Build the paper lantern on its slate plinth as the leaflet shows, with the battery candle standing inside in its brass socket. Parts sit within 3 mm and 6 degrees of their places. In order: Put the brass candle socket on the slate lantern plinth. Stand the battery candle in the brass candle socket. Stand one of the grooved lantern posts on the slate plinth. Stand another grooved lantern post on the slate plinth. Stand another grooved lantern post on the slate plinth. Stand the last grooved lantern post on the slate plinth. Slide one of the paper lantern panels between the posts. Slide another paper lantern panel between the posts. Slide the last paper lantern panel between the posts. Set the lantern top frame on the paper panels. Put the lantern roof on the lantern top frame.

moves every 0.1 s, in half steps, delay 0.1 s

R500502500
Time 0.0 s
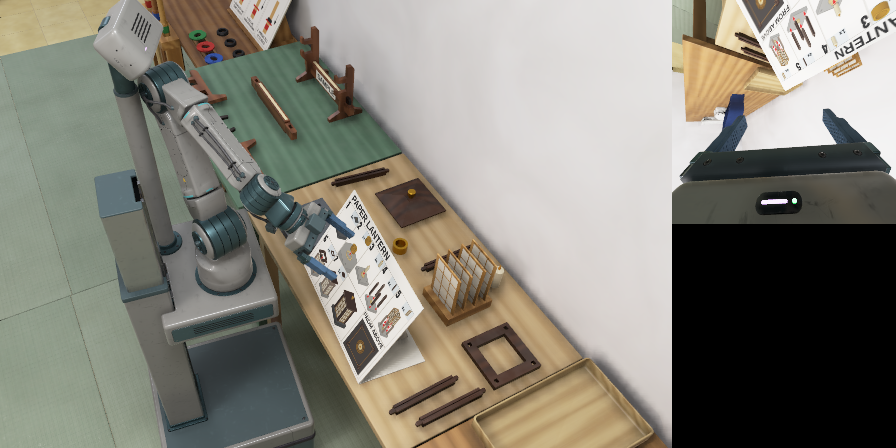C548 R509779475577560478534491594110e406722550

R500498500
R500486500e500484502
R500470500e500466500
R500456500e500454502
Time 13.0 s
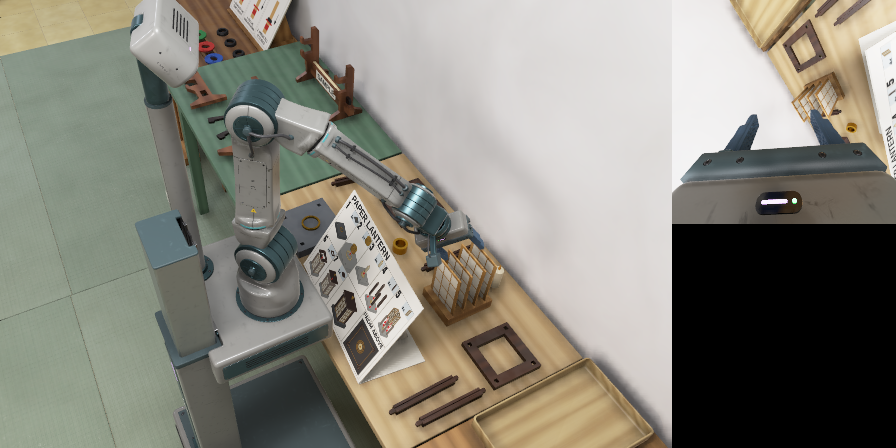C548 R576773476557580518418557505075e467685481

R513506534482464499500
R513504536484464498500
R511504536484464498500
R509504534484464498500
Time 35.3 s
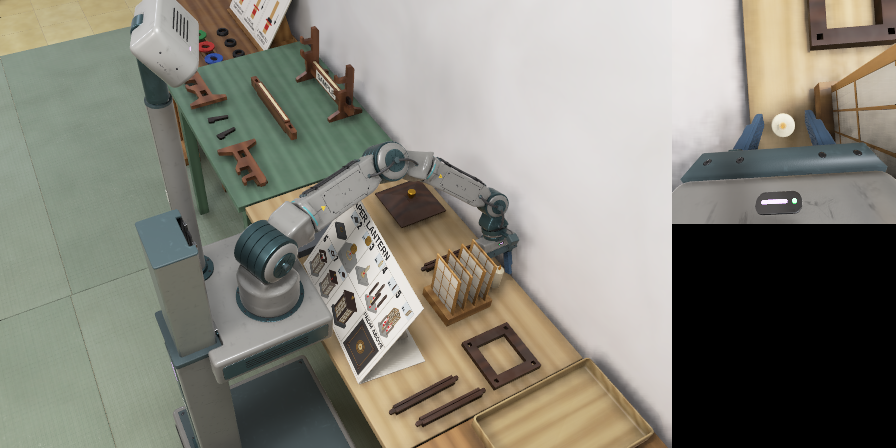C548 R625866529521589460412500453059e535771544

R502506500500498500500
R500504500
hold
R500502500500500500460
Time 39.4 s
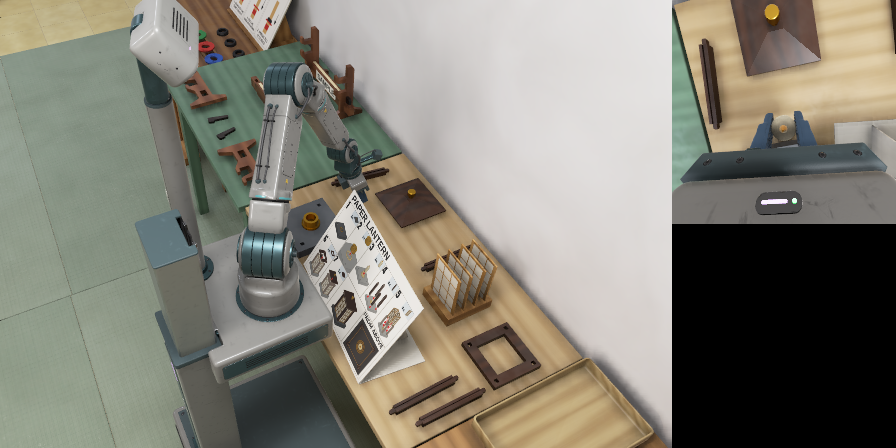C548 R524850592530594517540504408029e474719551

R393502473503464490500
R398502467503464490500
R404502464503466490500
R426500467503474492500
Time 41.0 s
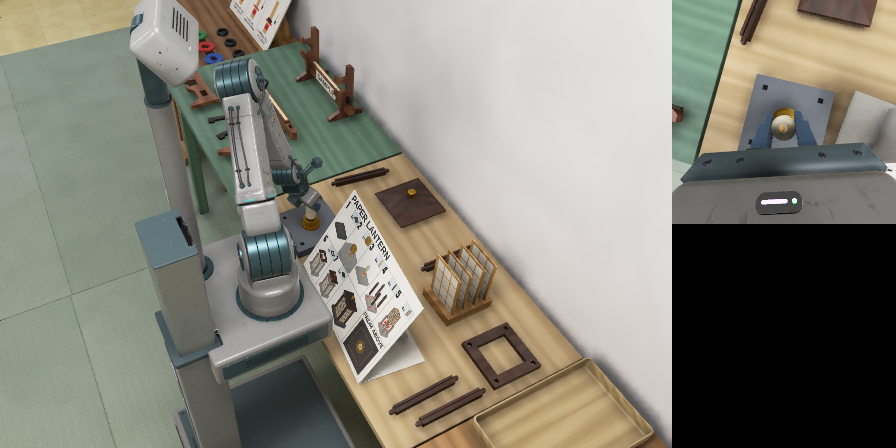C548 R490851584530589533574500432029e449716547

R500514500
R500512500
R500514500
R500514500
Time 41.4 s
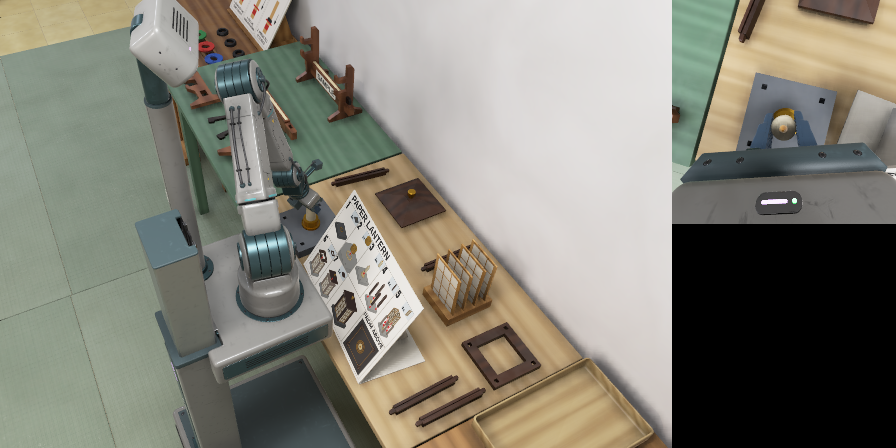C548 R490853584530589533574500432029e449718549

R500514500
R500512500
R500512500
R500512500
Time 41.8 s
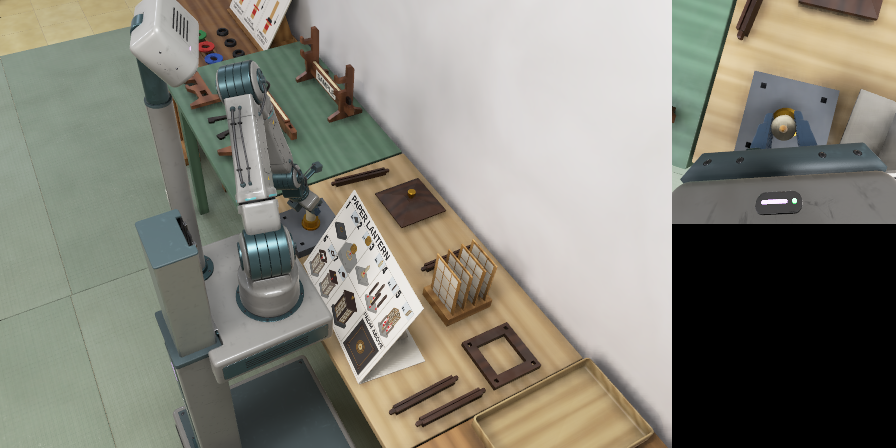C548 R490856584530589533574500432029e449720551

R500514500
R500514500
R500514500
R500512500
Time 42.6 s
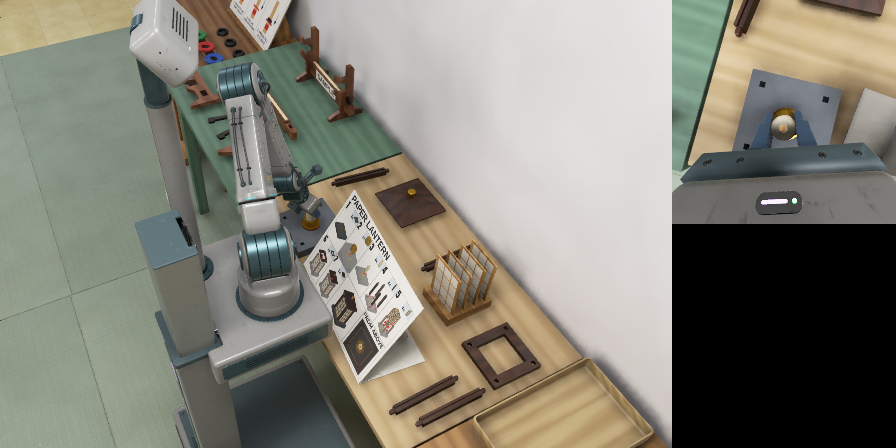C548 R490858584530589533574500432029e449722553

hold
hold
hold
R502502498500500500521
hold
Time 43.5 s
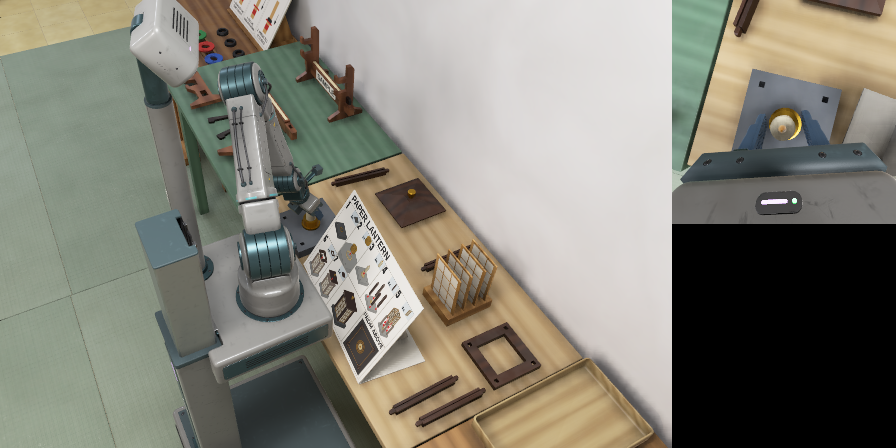C548 R490858584530589533574500432050e450722553

R493448493500500500496
R491428493
R499430510501504496500
R515454551503514492500
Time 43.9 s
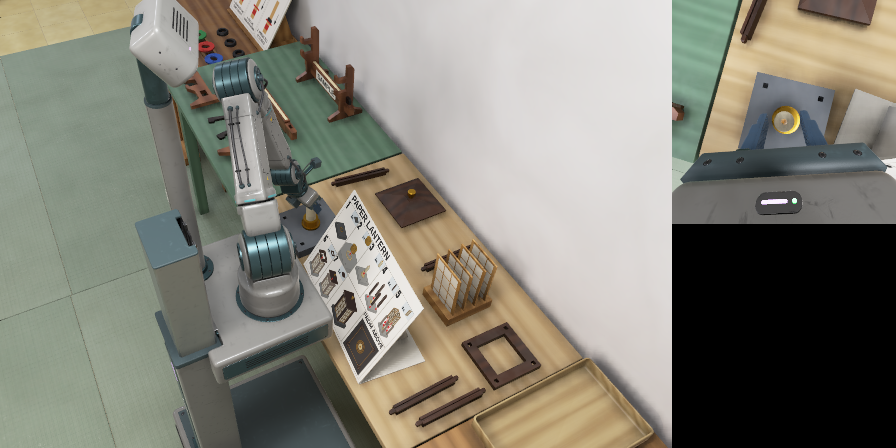C548 R489848583530589533574500433046e448714545

R532480589506522489500
R541496609506524487500
R541500609508524487500
R541502609508524485500
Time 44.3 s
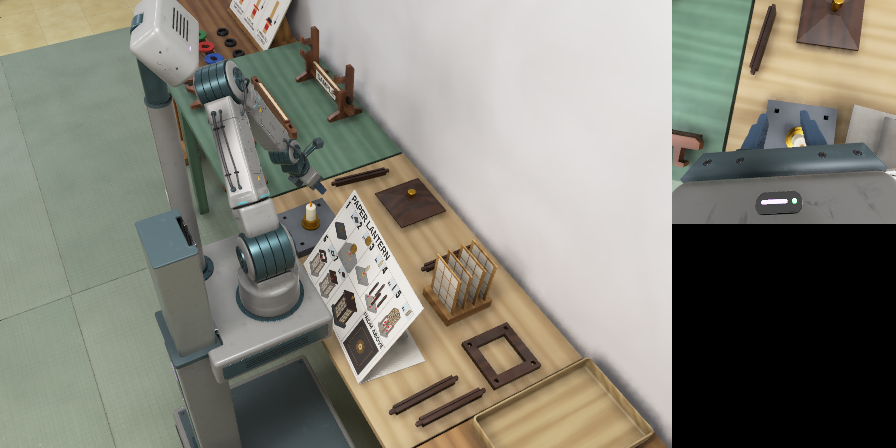C548 R494842598540586531564498424046e437718545

R541512607510524485500
R538528604510522485500
R536550590510522485500
R529576567510522483500
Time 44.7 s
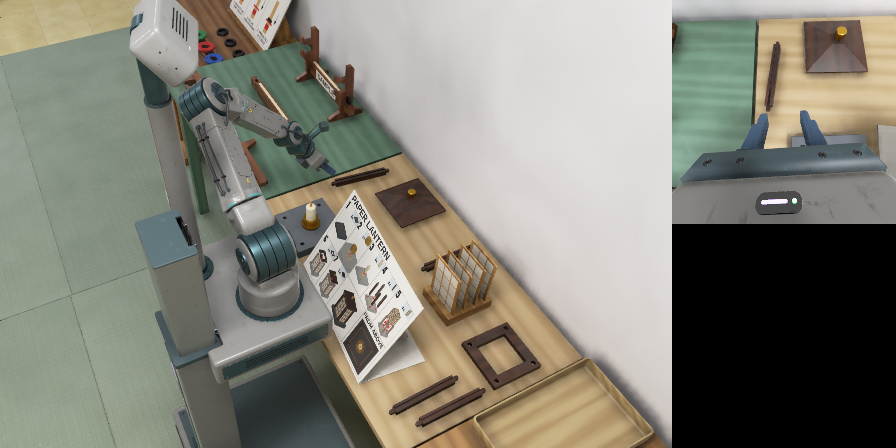C548 R502843620553580529550497414046e425739555

R520586541512520486500
R513576520510516489500
R509552507507510493500
R504528503
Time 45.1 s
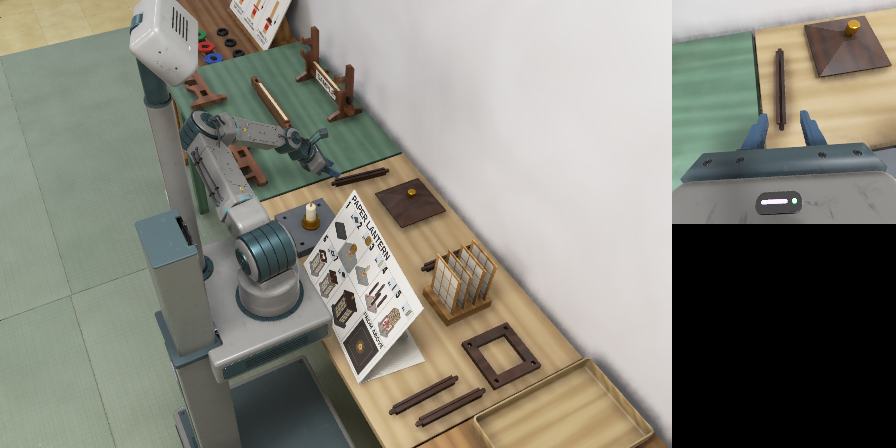C548 R507858630564572525537499407046e419768561

hold
hold
hold
hold
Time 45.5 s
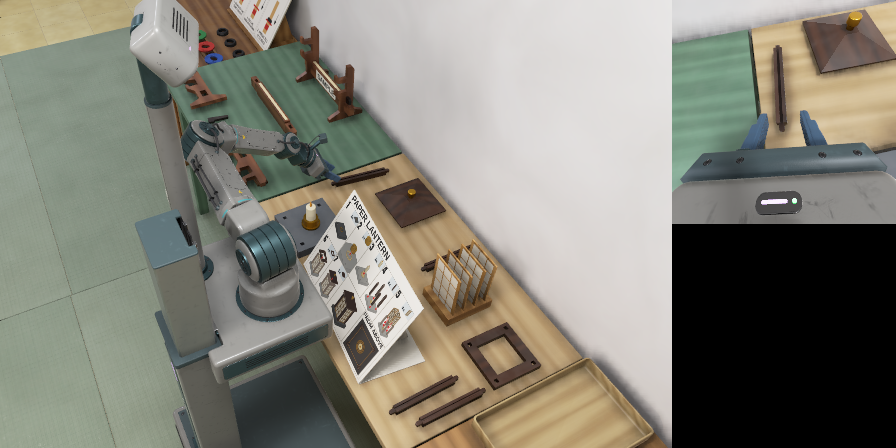C548 R507862631566571525536500407046e418773561

R511516508
R520530517500502500500
R526540518
R524540514
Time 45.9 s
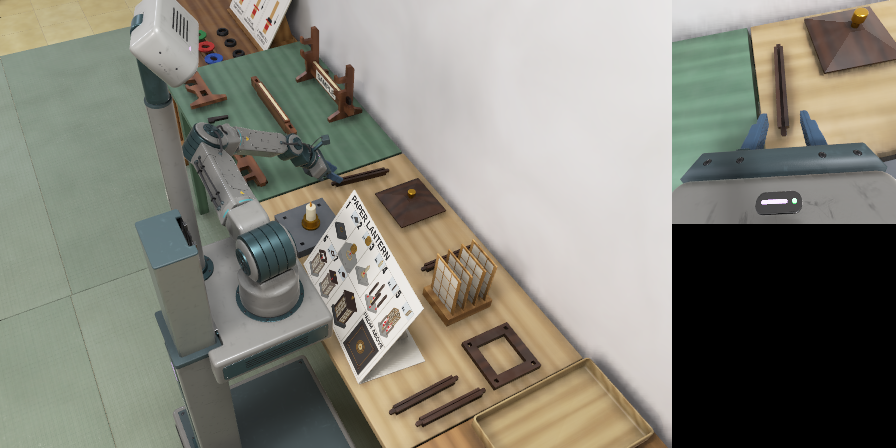C548 R510865633566571525535500406046e420776562

R521536509
R519534509
R513524506
R508514503
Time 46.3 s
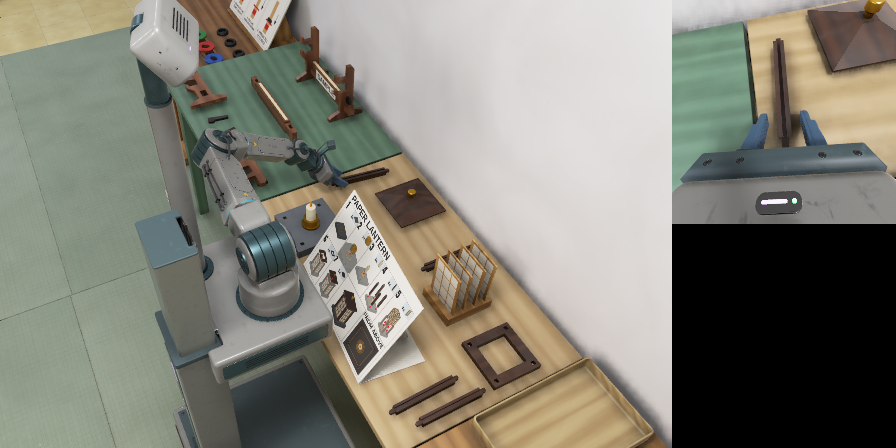C548 R514872635566571525535500406046e425783565

hold
R500504500
R500504500500500500460
R500502498500500500460
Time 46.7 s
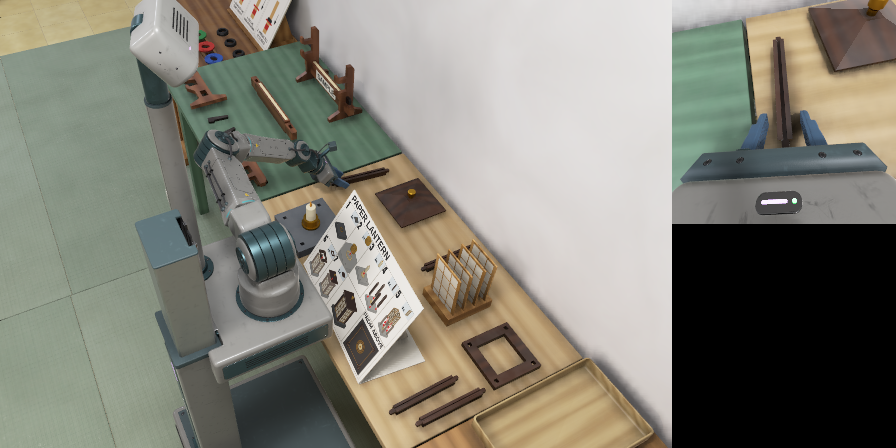C548 R514873635566571525535500406043e426784565

R500502498500500500472
hold
R500500500
R500486500
R500470500
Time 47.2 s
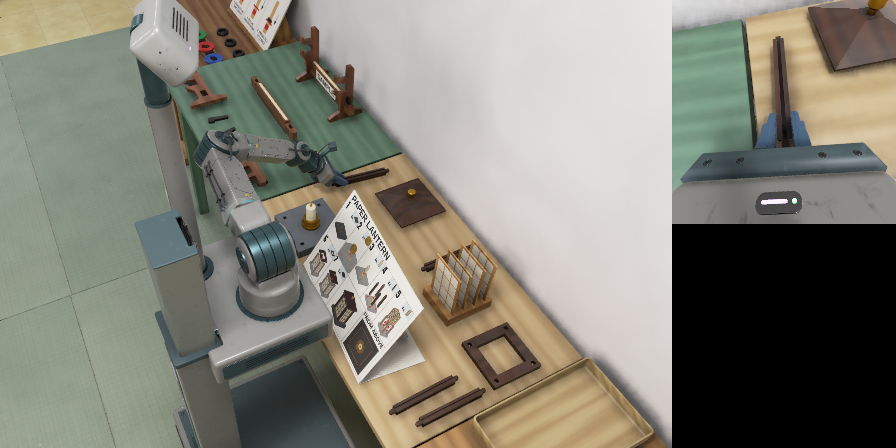C548 R514873635566571525535500406019e426784565

R500464500
R500468500
R500482500
hold
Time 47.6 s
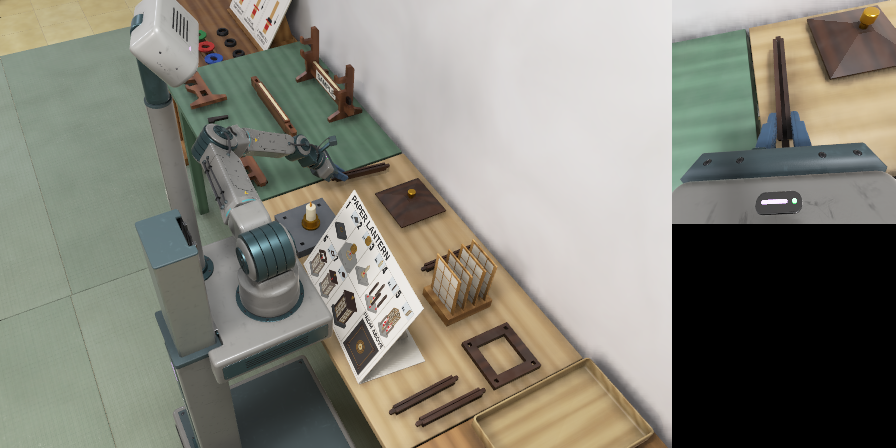C548 R514867635566571525535500406019e425779565

hold
hold
R501492494492496499500
R500482488484492498500
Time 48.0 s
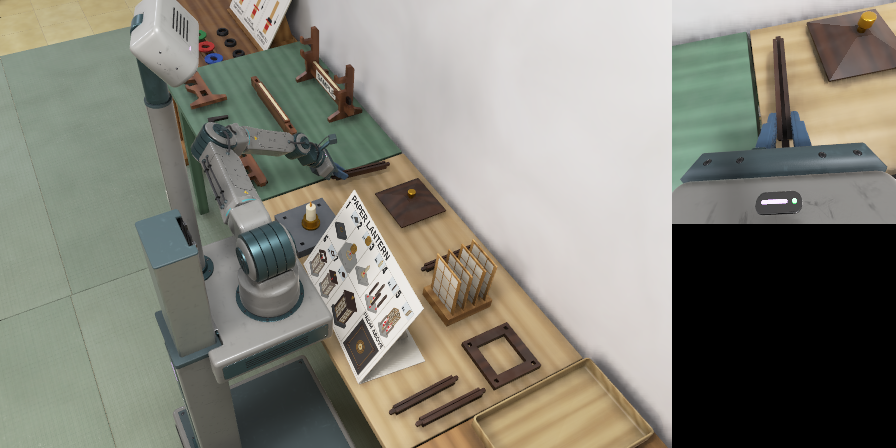C548 R514866635566571524535499406019e425778565

R501472482476490499500
R499466478470488498500
R499460476466484499500
R498460473464484499500
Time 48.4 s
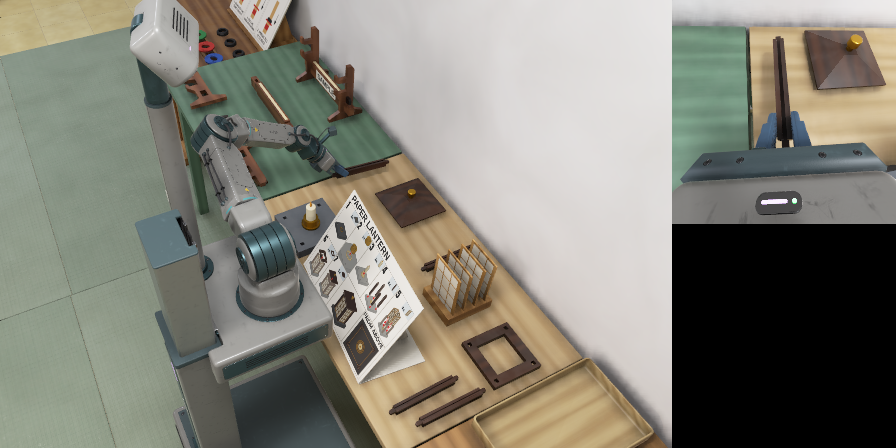C548 R514860631566574517543482411019e426772565

R500460474464484501500
R498462473464484501500
R500460472465482503500
R500460472465482503500
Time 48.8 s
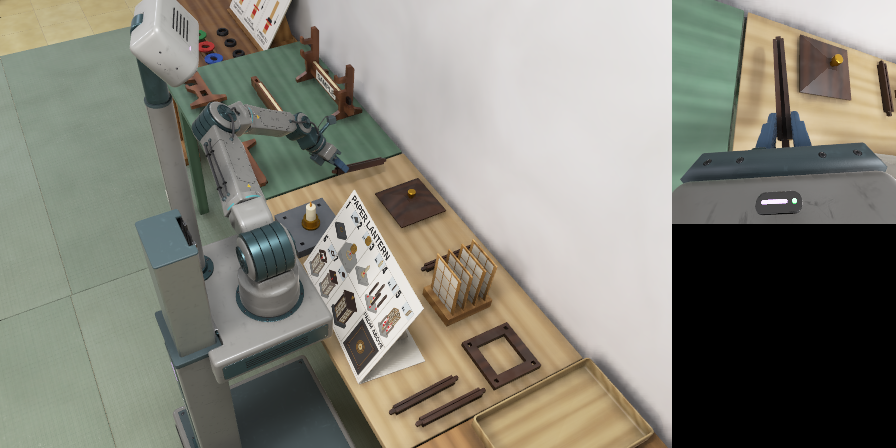C548 R514851626564577505553460425019e429762565

R500460472465482505500
R496462471465482505500
R498460469467482507500
R498460469467482507500
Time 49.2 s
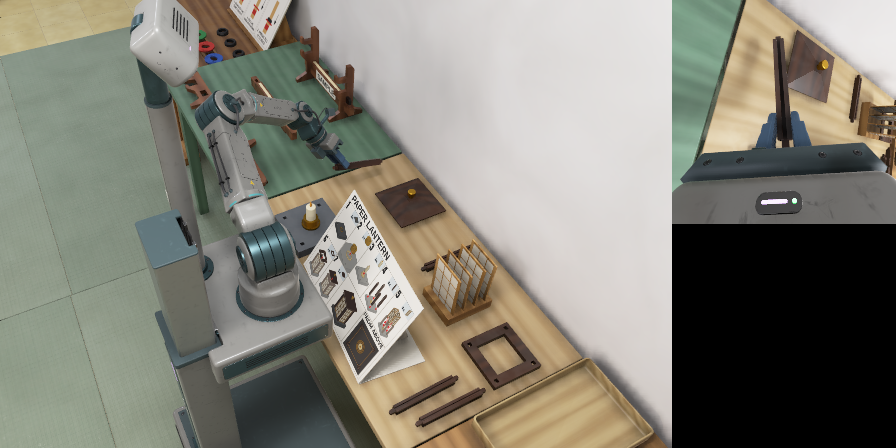C548 R514842620561579494564446445019e432752563

R498462469466482509500
R498464469466482509500
R499464465466484509500
R499466464466482511500
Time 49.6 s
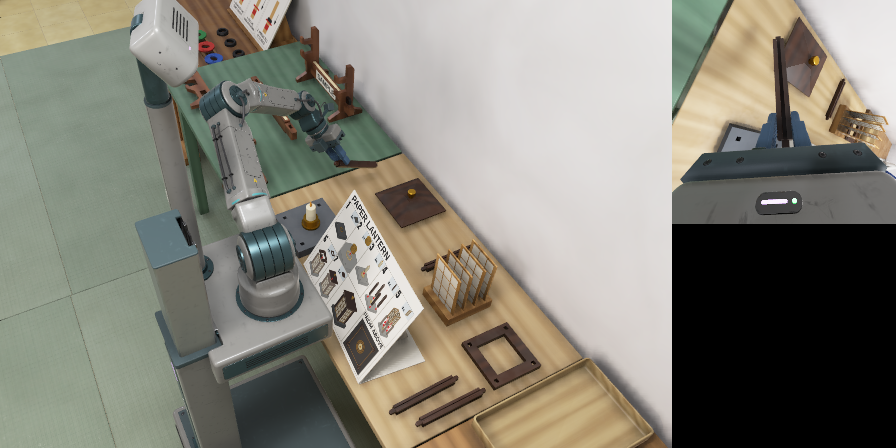C548 R513834613557580482573440467019e436743562

R497468461468482514500
R498472459468482514500
R498480455468482514500
R497486453469482516500
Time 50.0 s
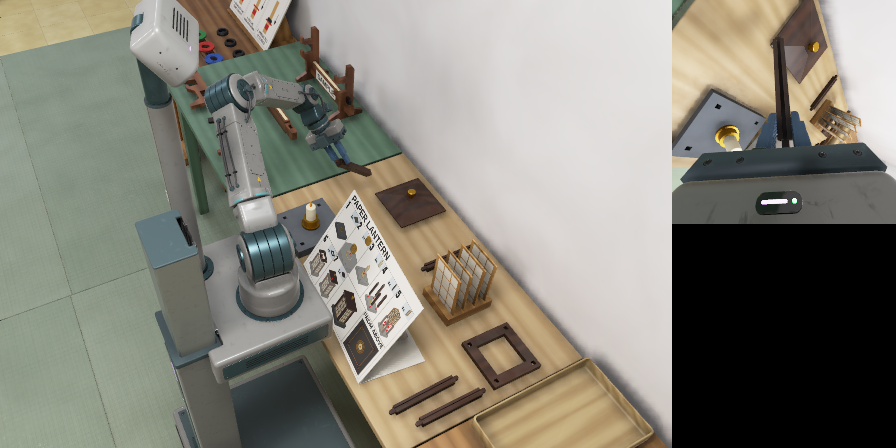C548 R513828605553579470581442492019e440736559

R497492451469482518500
R497498449469484518500e513482494
R497500449471482518500e511484493
R495500447471482520500
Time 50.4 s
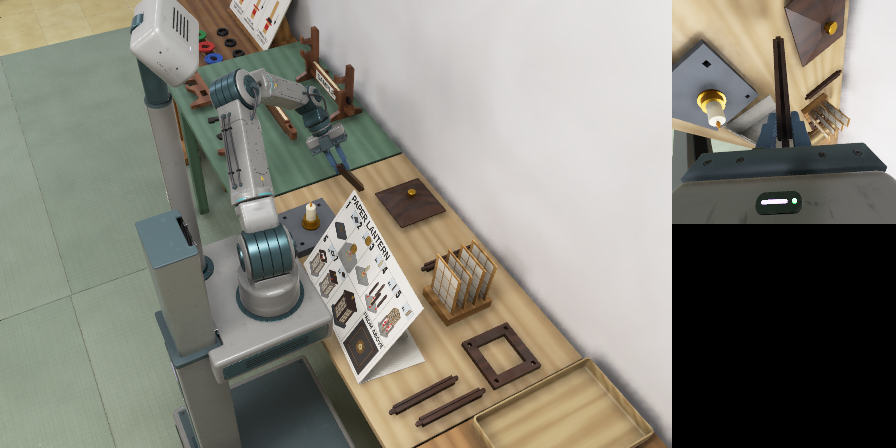C548 R512826595548578459588454514019e444732558

R495500447471484520500
R497500447473484520500
R497502449473484522500
R497500449472484524500
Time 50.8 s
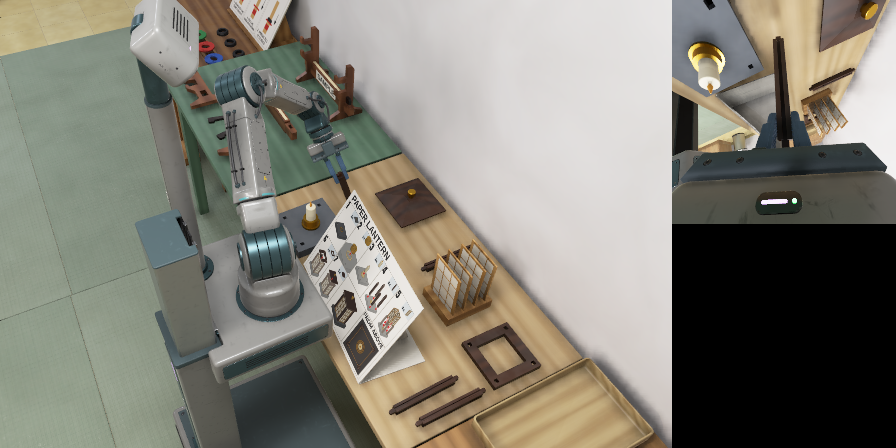C548 R511826584542575449590472533019e447728556

R497500451475484523500
R497500453477486523500
R497500461481488518500
R498500473486492512500
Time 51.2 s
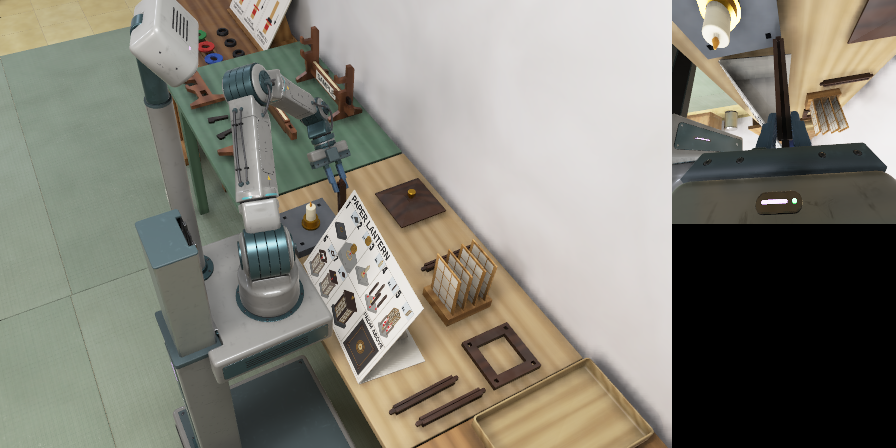C548 R511826574536572440589494546019e452725555

R498500486493496507500
hold
hold
hold
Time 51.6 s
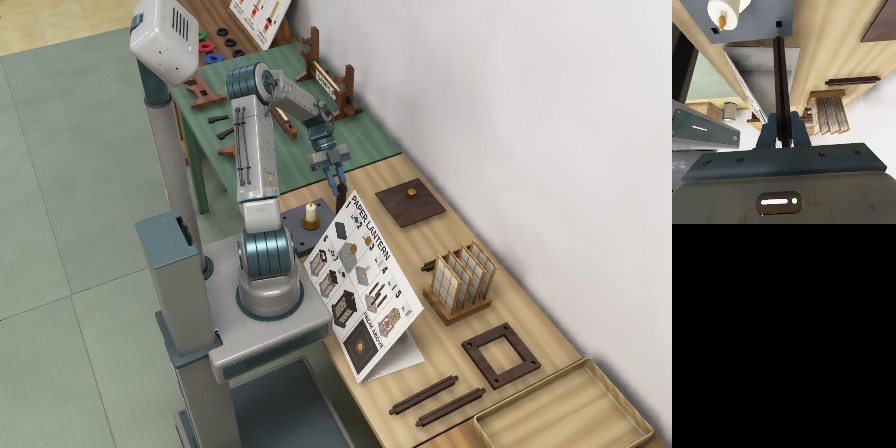C548 R511825571534571438588500548019e454724555

R500502502
R499504504
R497506508
R497506510
R497506510
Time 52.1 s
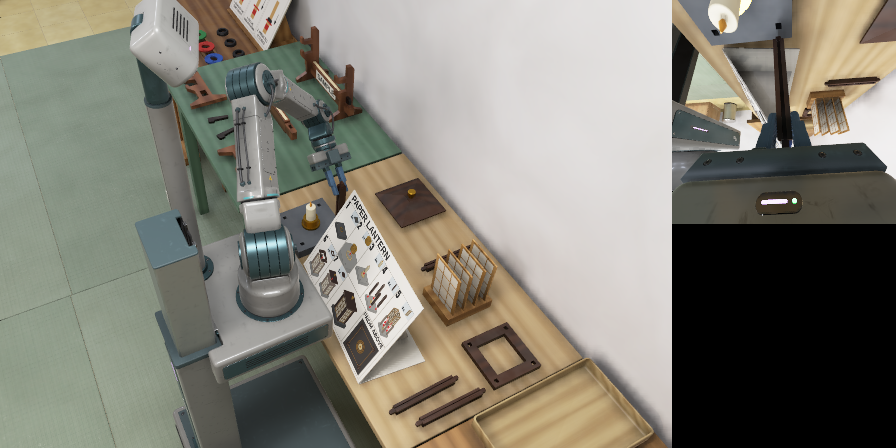C548 R510826572534571438588500548019e454725555

R497504508
R497504508
R499504510
R499506510
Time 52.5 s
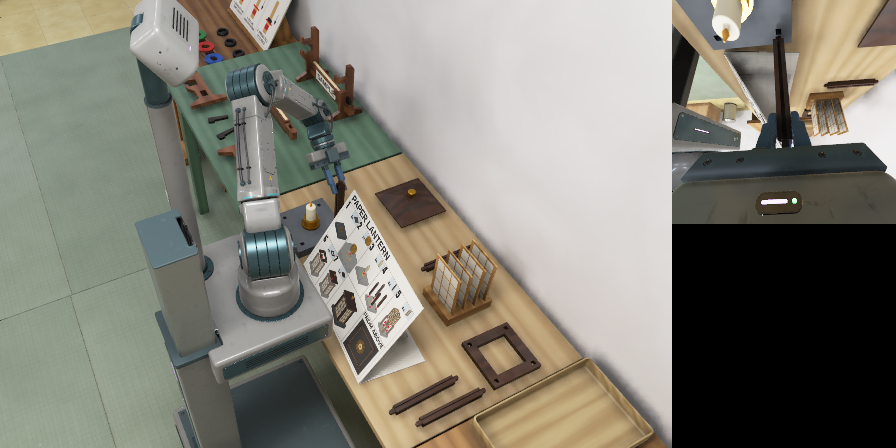C548 R509826574534571438588500548019e454726556

R499508508
R497510504
R500512500
R500514500e493508505
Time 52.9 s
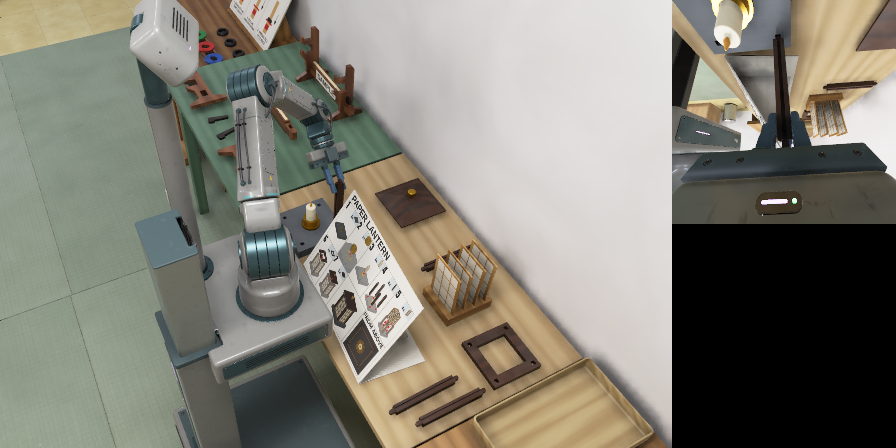C548 R509828576534571438588500548019e454727557

R500514500
R500512502
R500512500
R500512500
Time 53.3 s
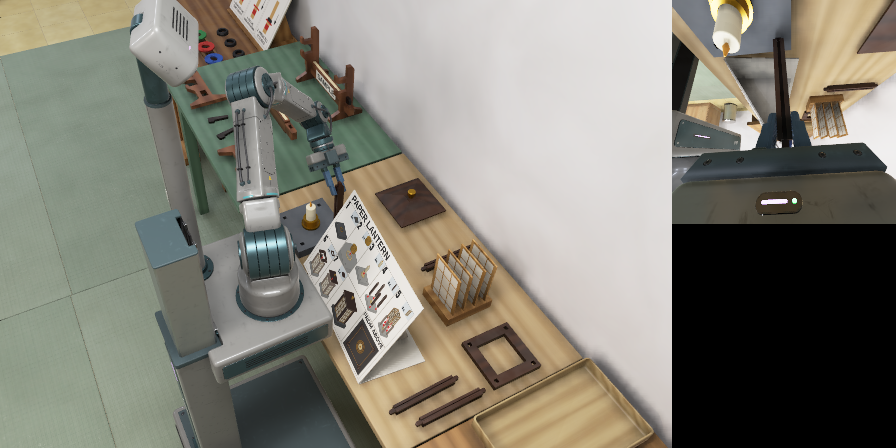C548 R509830576534570438588500548019e453729558

R500514500
R500514500
R500512500
R500502500
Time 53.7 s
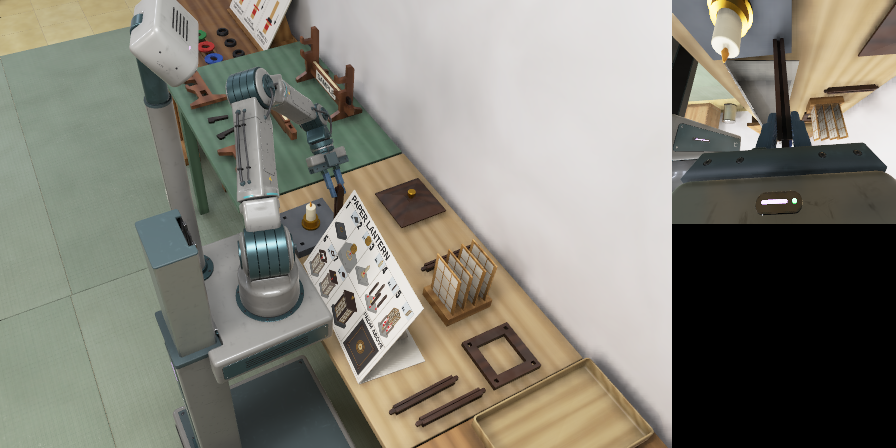C548 R509832576534570438588500548019e453731559

hold
hold
hold
hold
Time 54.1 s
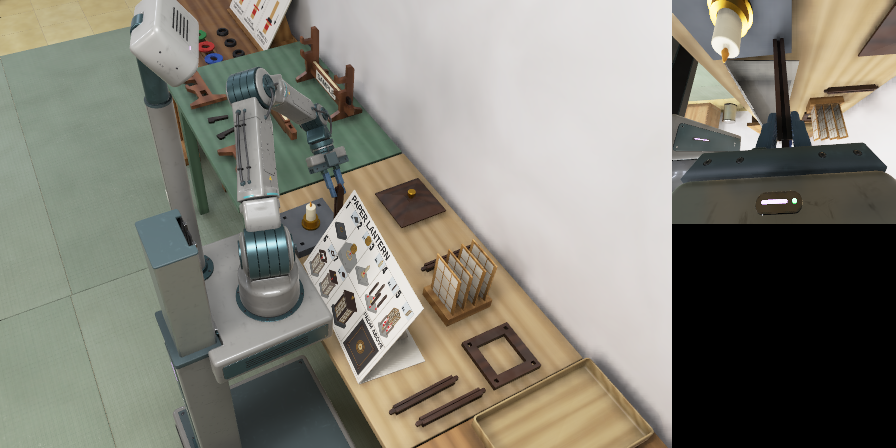C548 R509832576534570438588500548019e453730559

hold
R500502500500500500519
hold
hold
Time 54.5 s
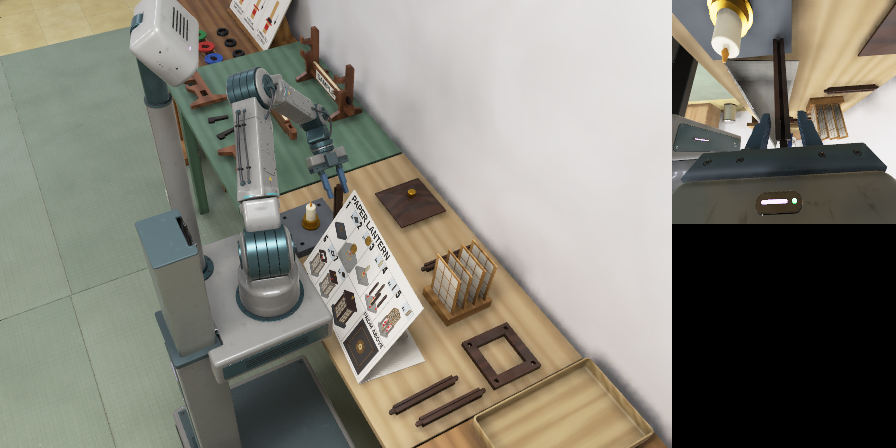C548 R509832576535570438588500548038e453730559

hold
R500496502
R494476511
R489454521502500500508
R488436527504502499500
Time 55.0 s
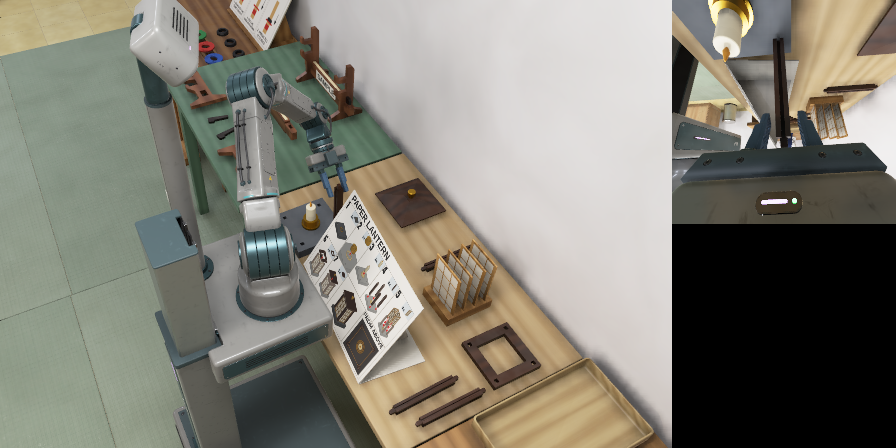C548 R509830577534570438588500548038e453729559

R499428522507504493500
R519436507516510486500
R538450489523514481500
R556464478527518480500e497458465
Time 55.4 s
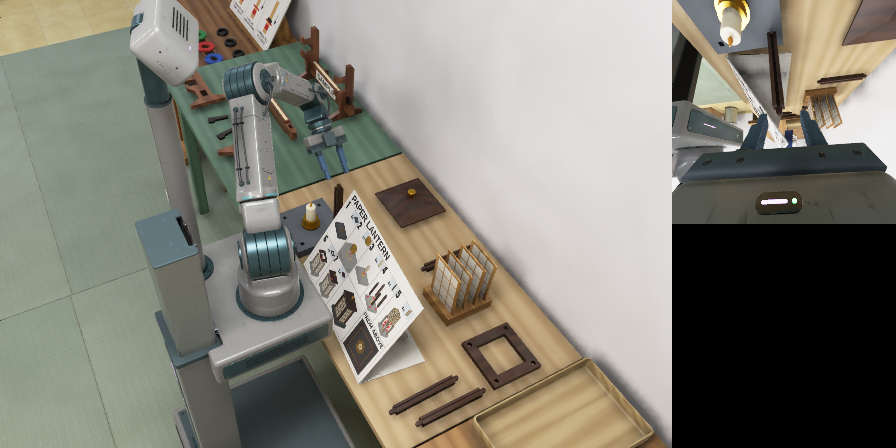C548 R509816581536573441589492545046e453722553

R564478475529518478500
R566488473529518480500
R569494469529518480500
R571498470531518482500
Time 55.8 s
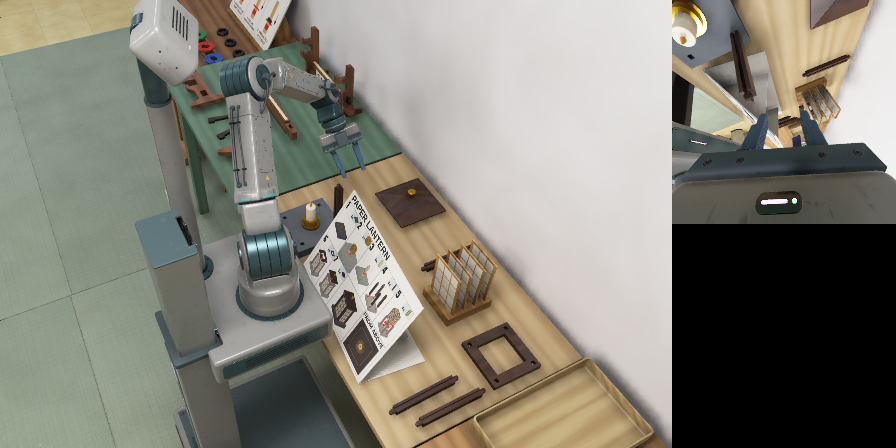C548 R521810576540578452591471530046e453714547

R571502472531518482500
R571506472531520484500
R569512471531520484500
R569518471532520486500
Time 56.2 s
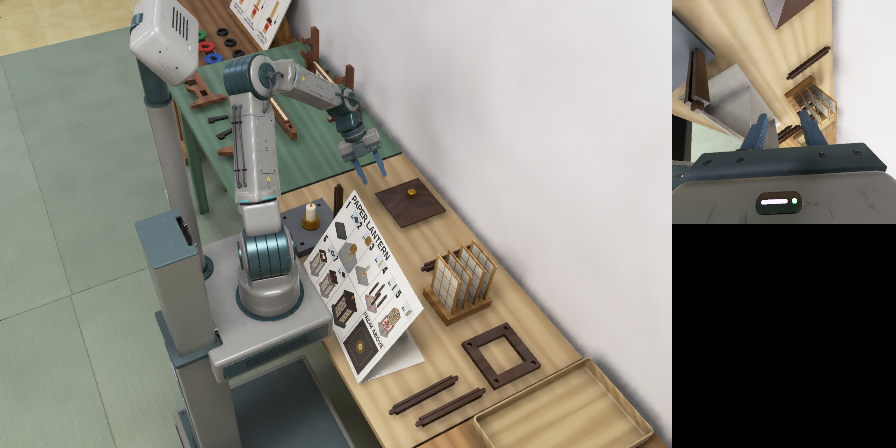C548 R536810570544582464589456509046e457711544

R566522473532520486500
R564528473532520488500
R562534474532520488500
R560540474534520491500
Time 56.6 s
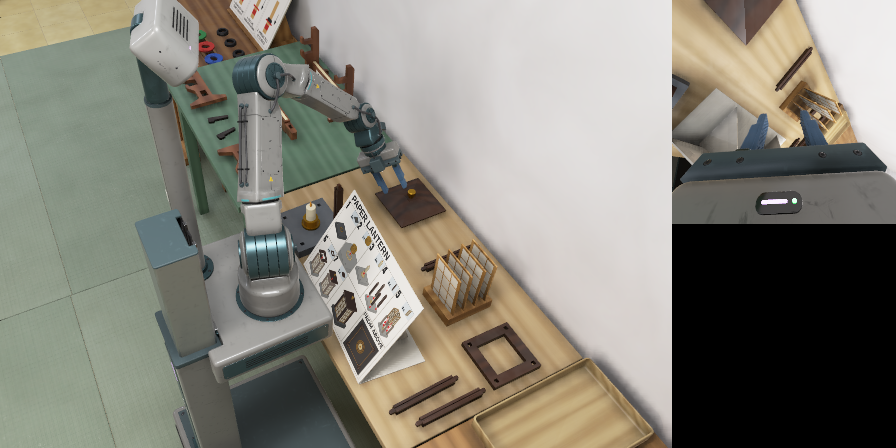C548 R549814564548584476584448485046e462710543

R558544478533520493500
R555548480533520493500
R553552479533520493500
R549554481535520495500
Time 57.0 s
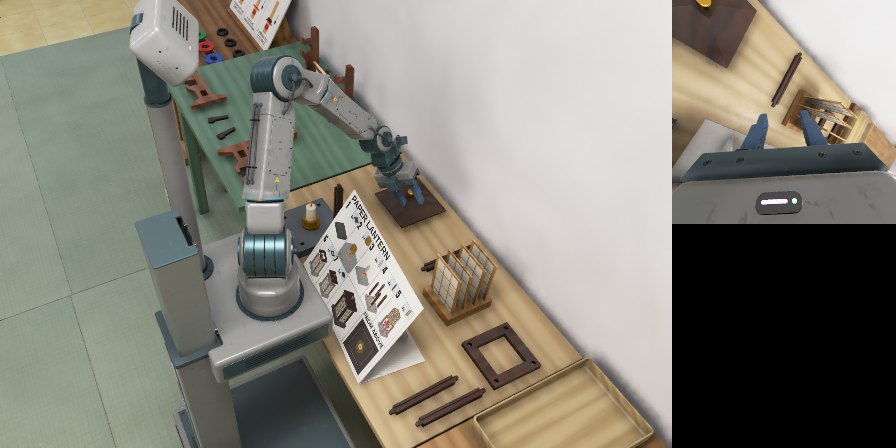C548 R562823559551586489577449461046e472712545

R547558482535520497500
R545558484535520499500
R543560484535520499500
R540562486534520501500
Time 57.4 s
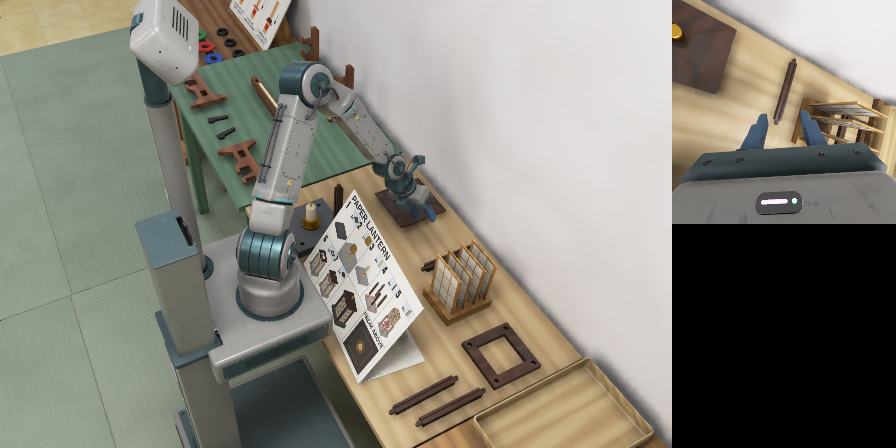C548 R572834556552585502568459439046e489715544

R538564485534520501500
R536564487536520503500
R534564487536520503500
R536562489534518505500
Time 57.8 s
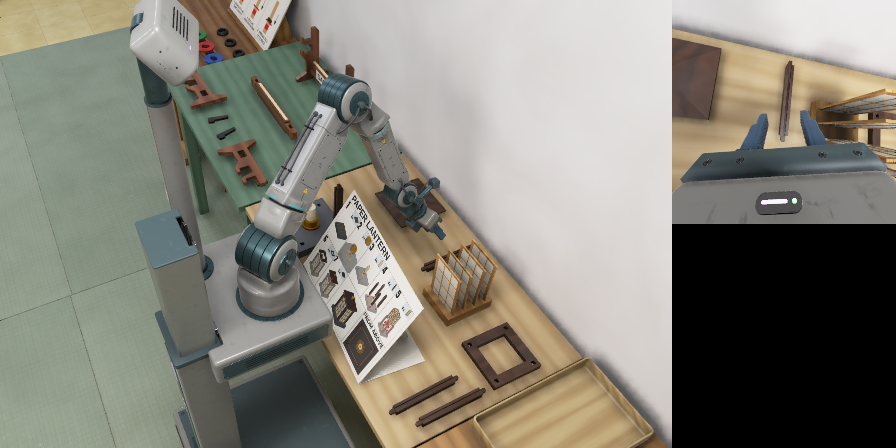C548 R580847552553583515558477422046e511720537

R532560490529516506500
R525546491525512506500
R515532494518508503500
R508516497
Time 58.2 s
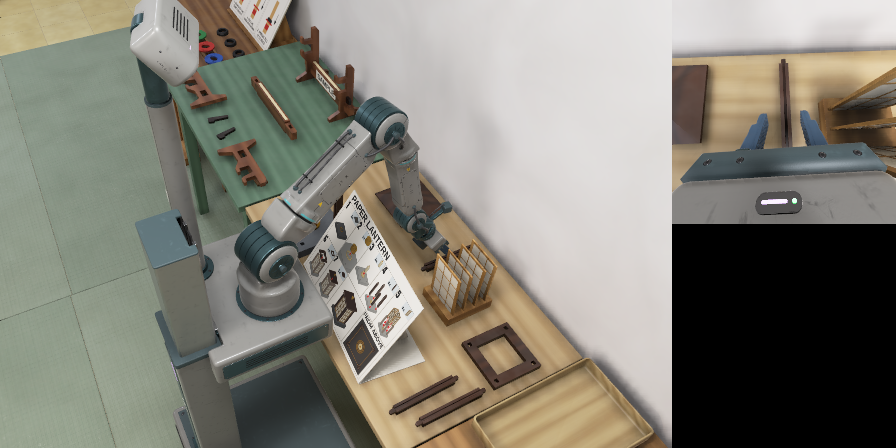C548 R586859550553581526548496412046e530728526

hold
R500502500
hold
R500508502
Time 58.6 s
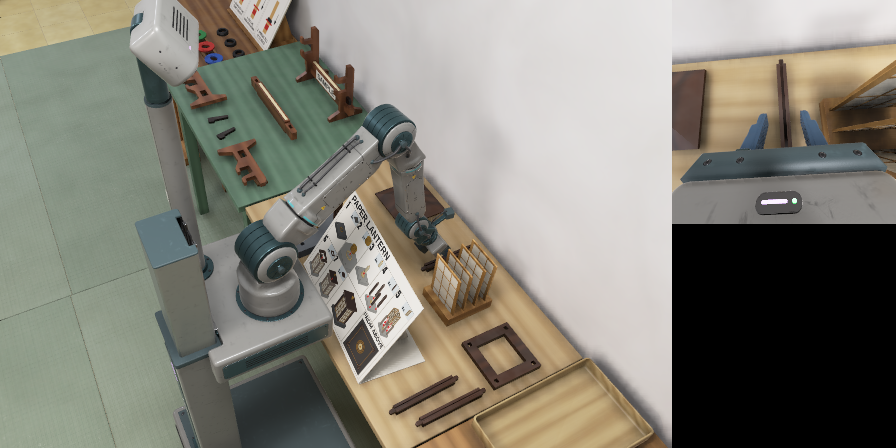C548 R588861550553580528547500412046e533730525

R507524505502502500500
R513538508
R517546508
R517544510
